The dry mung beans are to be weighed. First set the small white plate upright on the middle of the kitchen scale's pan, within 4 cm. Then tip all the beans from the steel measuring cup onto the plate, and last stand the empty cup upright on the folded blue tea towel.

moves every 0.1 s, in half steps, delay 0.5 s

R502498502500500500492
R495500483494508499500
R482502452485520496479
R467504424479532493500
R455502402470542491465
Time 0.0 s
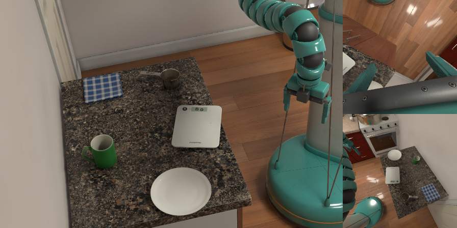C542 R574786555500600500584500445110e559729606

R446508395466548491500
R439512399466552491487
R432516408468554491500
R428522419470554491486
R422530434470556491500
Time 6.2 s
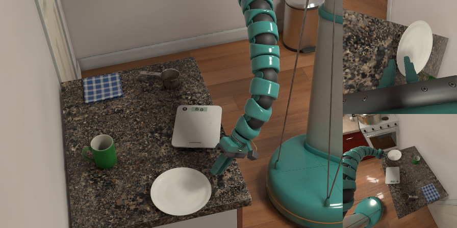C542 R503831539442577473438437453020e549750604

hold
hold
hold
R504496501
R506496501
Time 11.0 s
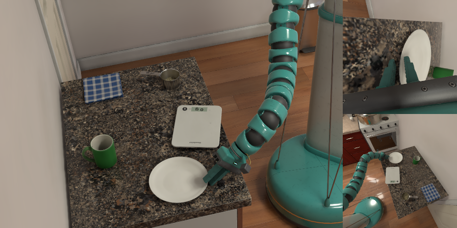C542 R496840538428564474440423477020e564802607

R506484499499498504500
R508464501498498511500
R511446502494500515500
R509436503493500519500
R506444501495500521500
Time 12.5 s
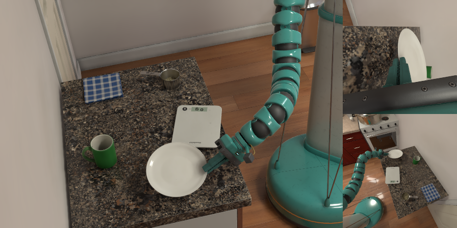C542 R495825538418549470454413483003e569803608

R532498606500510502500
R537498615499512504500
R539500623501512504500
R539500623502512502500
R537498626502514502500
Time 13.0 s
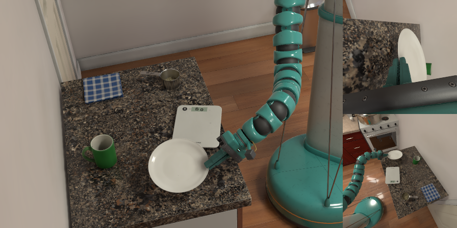C542 R497825544418549471454413484003e571806611

R536502618500512502500
R533512612500512502500
R524522583503508504500
R513536544503506504500
R507542515
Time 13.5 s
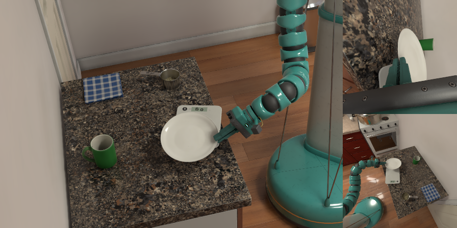C542 R506825576416550480451413489003e582817630

R503532504
R502514502
hold
R502500502
hold
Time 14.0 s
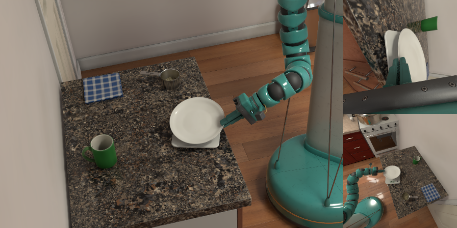C542 R512832596415550486451413492003e589825648

hold
R502498502494500501500
R503500504486500500500
R503502504482500501500
R503504506480500501500
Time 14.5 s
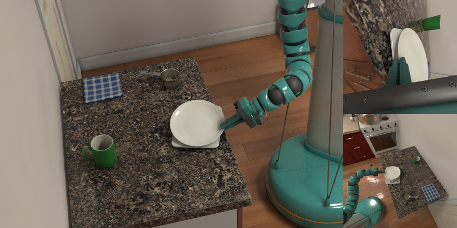C542 R512835596414549486451413492003e589827650

R503504506480500501500e515510518
R503502506484502501500
R502500502490502502500
R502498502496502501500
R502498502498500500500
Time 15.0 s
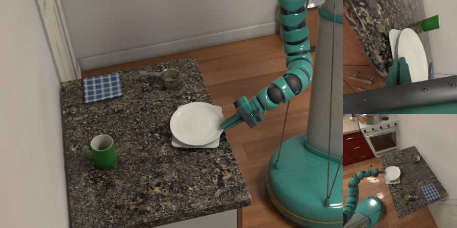C542 R512835596414547480452412502003e590828653

hold
hold
hold
R502500500502500498514
hold
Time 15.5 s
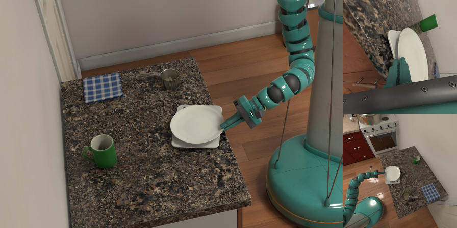C542 R512836597414544475452413512003e593830657

hold
hold
hold
hold
R512496502
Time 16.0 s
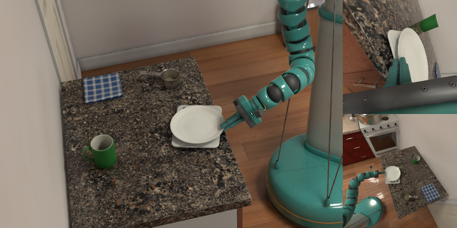C542 R512836597414545475451414512003e593830657

R531494501
R541482501500500502504
R540464499
R518444513508502499503
R484432537525504494500
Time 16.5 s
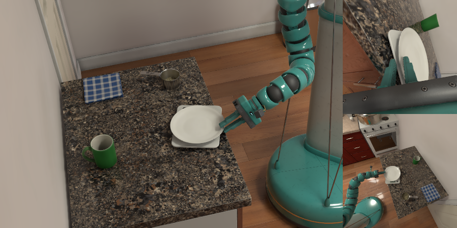C542 R512836597414545475451414512017e593830657

R457438560542504487500e472450442
R443454574552506483500e478442431
R436472581556506483509e476442429
R437480583556506483500e468446432
R439488587556506481524e463448437
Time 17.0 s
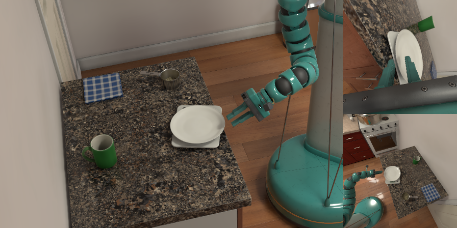C542 R519828599415547478450413508024e597827656

R441492587555504479500e456450444
R442496589555504477526e450454454
R444498588553504477500e445460462
R446506588553502477525e435478476
R446512590551502475500e428494492
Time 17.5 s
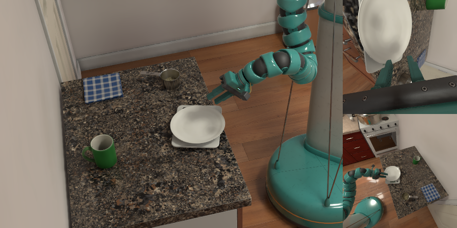C542 R503819619422563507438426472043e590813640

R448518588549502476508e423504501
R451524585547504476500e423520513
R459526572541502479500
R469520556530502483500
R481512534518500489500
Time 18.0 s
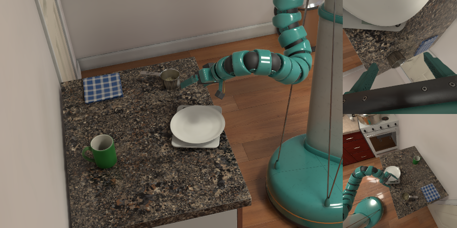C542 R487819642437565542425462446103e576803629

R494504513
hold
hold
hold
hold
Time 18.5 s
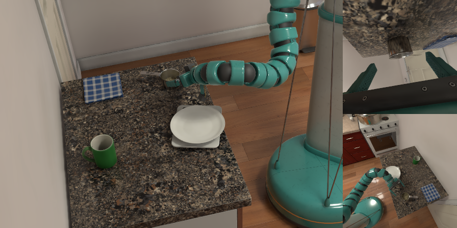C542 R475826661450557566420499441109e558808632

hold
R500496500
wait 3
R490512516
R477526534
R471534545
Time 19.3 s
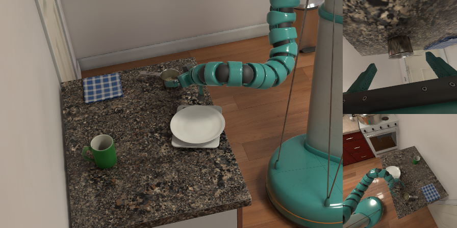C542 R475826661450556566420500440109e556809633

R471536545500500500495
R473536543
R474532539
R481522532
R487514522
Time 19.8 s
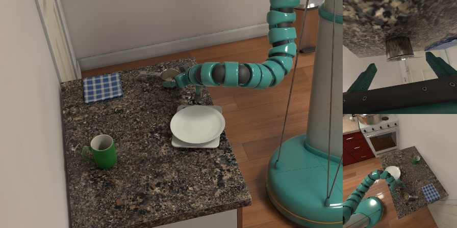C542 R471830666450556566420500440109e554811635

R496506511
hold
hold
R502498500500500502460
R502498502500500502460
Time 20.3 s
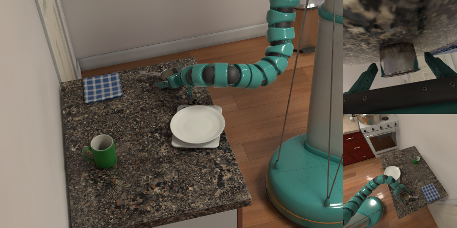C542 R464838676451556567420501440104e548816643

R502498502500500500460e501494496
hold
R502496500500500500460
R502496500500500500490
R502486500500500500490
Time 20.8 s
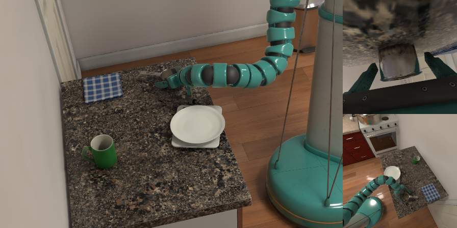C542 R463839676450555567420500440104e548817644

R502468500498500502490
R502450500
R504440499500500500500
R504444499
R504454501
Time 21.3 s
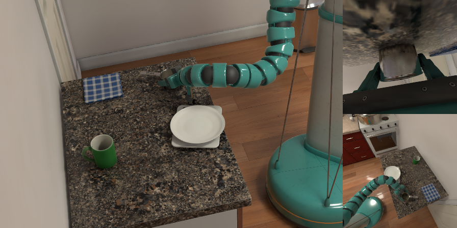C542 R463839677451556567420501440078e548816643

R502468502
R502482502
hold
hold
hold
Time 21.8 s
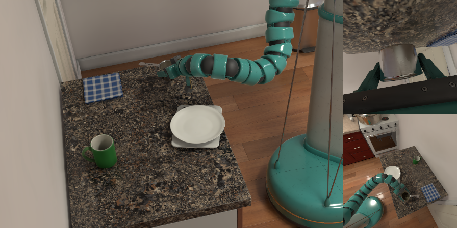C542 R463826676450556566420500440078e546811640

R512496472
R523496441498500500500
R534498413492496501500e532480458
R540500400486492500500
R541502392480484499500
R540504388473476498500
